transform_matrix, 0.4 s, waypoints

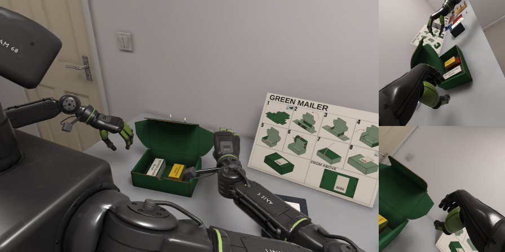R 546 -138 1003, 68 33 -65, 59 28 76, 36, tips 15 22 124, 21 72 126, 4 72 125, -12 73 122, -27 75 109. L 470 205 950, 18 -14 -97, -40 89 -20, 36, tips 15 -21 125, 21 -73 125, 4 -72 125, -12 -73 122, -28 -74 110. Base. Camera -121 -380 1488, 77 40 -50, 45 -89 -1
right matrix: -0.430 0.591 0.682 0.546 0.903 0.277 0.329 -0.138 0.005 0.758 -0.653 1.003; gripper: 0.036; thumb: 0.015 0.022 0.124; index: 0.021 0.072 0.126; middle: 0.004 0.072 0.125; ring: -0.012 0.073 0.122; little: -0.027 0.075 0.109
left matrix: -0.897 -0.404 0.180 0.470 -0.430 0.892 -0.140 0.205 -0.104 -0.203 -0.974 0.950; gripper: 0.036; thumb: 0.015 -0.021 0.125; index: 0.021 -0.073 0.125; middle: 0.004 -0.072 0.125; ring: -0.012 -0.073 0.122; little: -0.028 -0.074 0.110
base: 0.000 0.000 0.000

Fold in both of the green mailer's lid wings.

right matrix: -0.510 0.583 0.632 0.609 0.860 0.338 0.383 -0.139 0.010 0.739 -0.674 0.944; index: 0.021 0.072 0.125
left matrix: -0.640 -0.639 0.427 0.499 -0.755 0.625 -0.197 0.224 -0.141 -0.449 -0.883 0.945; gripper: 0.037
